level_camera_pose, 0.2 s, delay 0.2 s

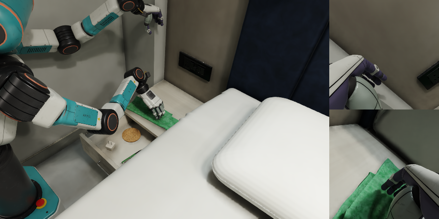R -9 890 929, 7 99 8, 80 -1 -59, 59, tips 15 10 122, 21 85 123, 4 85 123, -12 86 119, -28 86 105. L -23 523 1110, 17 97 19, -66 26 -71, 59, tips 15 -10 122, 21 -85 123, 4 -85 123, -13 -86 120, -27 -87 105. Camera 1035, 3 69 73, 100 -4 0
R498722482507599508580499441059t500500500i500500500m500500500r500500500l500500500 L494631527517597519434526429059t500500500i500500500m500500500r500500500l500500500

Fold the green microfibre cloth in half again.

R498725482507599508580499441059t500499500 L494631527517597519434526429060m500501500
